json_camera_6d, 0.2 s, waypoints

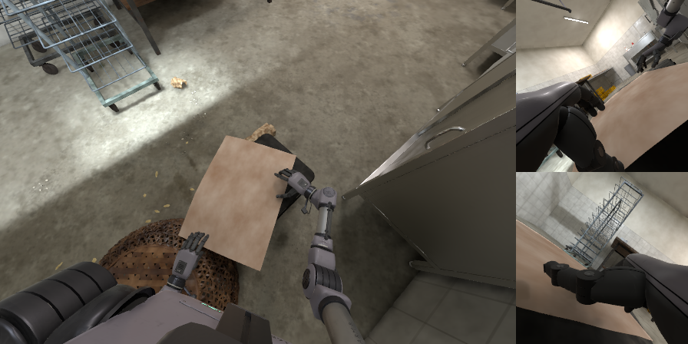R 127 43 864, -45 -11 88, -57 -73 -38, 44, tips 99 30 87, 25 98 127, 5 80 125, -13 77 121, -31 61 110. L -237 314 737, 21 -26 94, -27 91 31, 81, tips 15 1 124, 25 -95 125, 5 -95 125, -15 -95 122, -37 -90 109. Base. Head 20 69. Camera 1117, 0 -36 -93
{"right": {"position": [0.127, 0.043, 0.864], "rotation": [-0.684, 0.679, -0.266, -0.571, -0.726, -0.383], "gripper": 0.044, "thumb": [0.099, 0.030, 0.087], "index": [0.025, 0.098, 0.127], "middle": [0.005, 0.080, 0.125], "ring": [-0.013, 0.077, 0.121], "little": [-0.031, 0.061, 0.110]}, "left": {"position": [-0.237, 0.314, 0.737], "rotation": [0.939, 0.323, -0.122, -0.273, 0.910, 0.311], "gripper": 0.081, "thumb": [0.015, 0.001, 0.124], "index": [0.025, -0.095, 0.125], "middle": [0.005, -0.095, 0.125], "ring": [-0.015, -0.095, 0.122], "little": [-0.037, -0.090, 0.109]}, "base": [0.000, 0.000, 0.000], "head": [0.352, 1.198]}

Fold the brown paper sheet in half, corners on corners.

{"right": {"position": [0.127, 0.048, 0.886], "rotation": [-0.684, 0.679, -0.266, -0.571, -0.726, -0.383], "gripper": 0.044, "thumb": [0.099, 0.030, 0.087], "index": [0.026, 0.101, 0.125], "middle": [0.005, 0.081, 0.125], "ring": [-0.014, 0.077, 0.122], "little": [-0.031, 0.061, 0.110]}, "left": {"position": [-0.236, 0.314, 0.737], "rotation": [0.938, 0.323, -0.122, -0.273, 0.910, 0.311], "gripper": 0.081, "thumb": [0.015, 0.001, 0.124], "index": [0.025, -0.095, 0.125], "middle": [0.005, -0.094, 0.125], "ring": [-0.016, -0.095, 0.122], "little": [-0.038, -0.094, 0.108]}, "base": [0.000, 0.000, 0.000], "head": [0.350, 1.198]}
